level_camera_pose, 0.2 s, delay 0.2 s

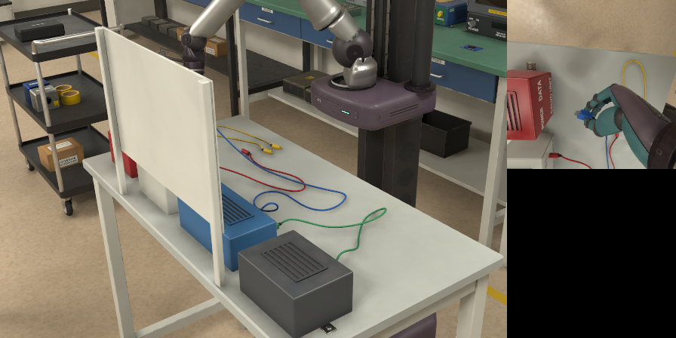R -223 730 1800, -4 58 -81, -2 81 58, 6, tips 14 35 124, 25 57 126, 6 57 125, -10 43 56, -22 42 51. Base. Camera 825, -2 45 89, 100 5 0
R444682700496558419498581558006t500500500i500500500m500500500r500500500l500500500 B500500500

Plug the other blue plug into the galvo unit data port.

R433686703505530405484594529000t503519493i497489496m500492496l501499501
